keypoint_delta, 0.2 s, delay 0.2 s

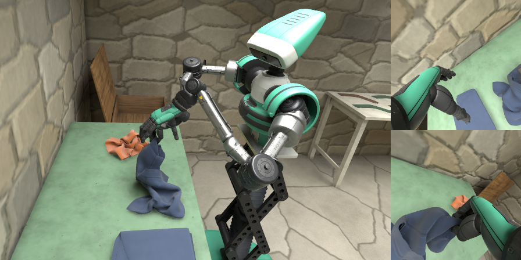R -119 714 1178, -8 100 5, -87 -9 48, 0, tips 15 33 123, 22 49 125, 4 44 124, -12 47 122, -28 85 110. L -68 513 889, 0 100 0, 98 0 18, 96, tips 15 12 123, 21 -106 124, 4 -106 125, -13 -107 122, -28 -104 102. Base. Camera 1750, 5 47 88, 99 -11 0

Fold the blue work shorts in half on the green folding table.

R502433481478498509477495505t504533484i496477488m501492495r500501500l500500500 L500500500 B500500500
